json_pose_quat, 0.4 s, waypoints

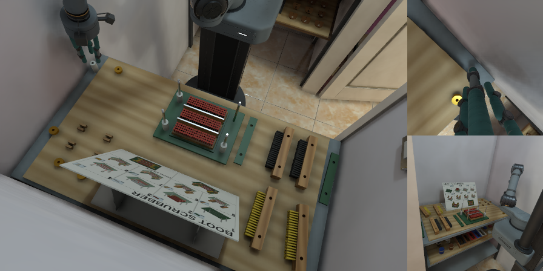R 424 -371 86, 0 -18 -98, 1 -98 18, 38. Base. Camera 887 205 838, -40 -11 -91, -37 93 5
{"arm": {"position": [0.424, -0.371, 0.086], "rotation": [0.088, 0.996, 0.004, -0.001], "gripper": 0.038}, "base": [0.000, 0.000, 0.000]}

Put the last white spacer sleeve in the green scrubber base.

{"arm": {"position": [0.425, -0.379, 0.042], "rotation": [0.091, 0.996, -0.001, -0.005]}}
